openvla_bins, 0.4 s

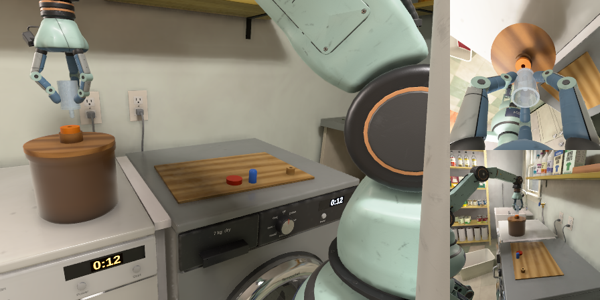R -329 -113 604, -2 96 29, 77 -17 62, 30, tips 0 -23 145, 21 12 146, -19 12 145. Base. Camera 328, 2 -96 -28

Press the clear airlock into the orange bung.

124 133 128 128 128 128 28 128 128 128 128 128 128 128 128 128 128 128 128
